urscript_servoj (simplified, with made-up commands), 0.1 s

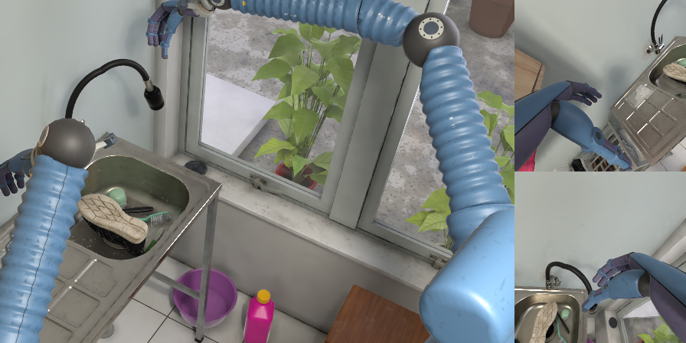R joints -52 139 41 68 -59 37 -139, 966 -437 1256, 15 40 -90, 95 -32 2, 41, tips 15 13 145, 23 69 142, 6 69 142, -10 71 137. L joints 86 32 -59 98 56 -99 54, 786 113 1265, 0 0 -100, -100 0 0, 116, tips 15 27 139, 23 -111 142, 6 -111 142, -11 -111 137. Torso joints 428. Camera 49 682 2235, 34 -64 -69, -82 -56 11
right: servoj([-0.9145, 2.4243, 0.7222, 1.1807, -1.0309, 0.6467, -2.4289])
right: rq_move(166)
right: set_thumb([0.015, 0.013, 0.145])
right: set_index([0.023, 0.069, 0.142])
right: set_middle([0.006, 0.069, 0.142])
right: set_ring([-0.010, 0.071, 0.137])
left: servoj([1.5045, 0.5585, -1.0368, 1.7134, 0.9859, -1.7300, 0.9395])
left: rq_move(0)
left: set_thumb([0.015, 0.027, 0.139])
left: set_index([0.023, -0.111, 0.142])
left: set_middle([0.006, -0.111, 0.142])
left: set_ring([-0.011, -0.111, 0.137])
set_torso([0.428])

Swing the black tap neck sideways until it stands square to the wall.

right: servoj([-1.0041, 2.4526, 0.7621, 1.0729, -0.9658, 0.5901, -2.3865])
right: rq_move(164)
right: set_thumb([0.015, 0.013, 0.144])
right: set_index([0.023, 0.070, 0.142])
right: set_middle([0.006, 0.070, 0.142])
right: set_ring([-0.010, 0.070, 0.137])
